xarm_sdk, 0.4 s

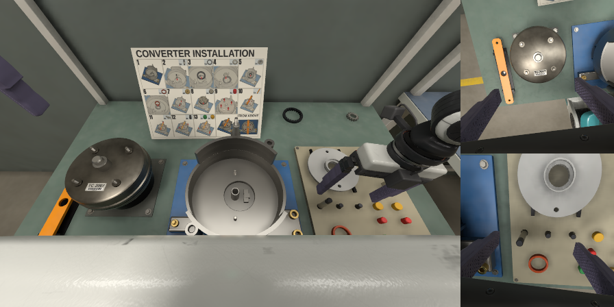R 292 -304 91, -5 5 -100, -14 -99 -5, 128. L 324 338 355, 0 0 -100, 0 -100 0, 128. Base. Head 0 57. Camera 140 0 515, 54 0 -84, 0 -100 0
right.set_servo_cartesian([291.9, -303.9, 91.4, -177.3, 3.0, -7.7])
right.set_gripper_position(850)
left.set_servo_cartesian([324.2, 338.4, 354.6, -180.0, 0.0, 0.0])
left.set_gripper_position(850)
base.move(0.0, 0.0, 0.0)
head.move(-0.1, 57.3)

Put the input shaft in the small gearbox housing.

right.set_servo_cartesian([286.2, -275.9, 86.8, -179.2, 0.7, -2.6])
left.set_servo_cartesian([324.1, 338.3, 355.0, -180.0, 0.0, 0.0])
head.move(0.0, 57.3)
